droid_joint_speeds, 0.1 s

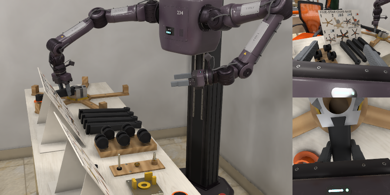R joints 82 52 -118 50 -73 15 78, 454 -529 63, -23 -4 -97, -21 98 1, 41. L joints 7 109 -68 129 41 31 -116, 380 241 280, 61 -78 -15, -79 -61 -2, 110. Torso joints 753. Base. Camera 1559 1368 735, -64 -71 -31, -74 67 0

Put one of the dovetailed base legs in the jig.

[-0.05, -0.03, 0.00, -0.06, 0.04, 0.02, -0.02, 0.74, 0.00, 0.00, 0.00, 0.00, 0.00, 0.00, 0.00, 0.00, 0.000, 0.000, 0.000, 0.00]
